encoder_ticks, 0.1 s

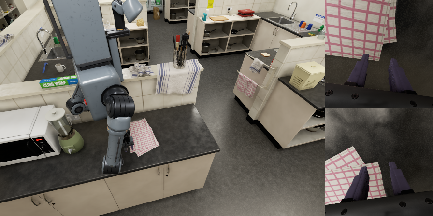R joints -22 13 -69 96 53 -67 -61, 68 -17 967, 3 -1 -100, -98 18 -3, 42. L joints -45 -10 14 111 -9 -63 70, 128 285 967, 2 0 -100, -98 18 -2, 41. Torso joints 773. Base. Camera -55 -835 2139, 33 65 -68, 89 -46 0
1794,2199,1262,3140,2648,1286,1350,42,1536,1937,2210,3305,1949,1326,2849,41,773,0,0,2048

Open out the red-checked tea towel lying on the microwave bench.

1793,2162,1319,3076,2557,1322,1379,42,1578,1945,2223,3242,1952,1354,2849,41,773,0,0,2048
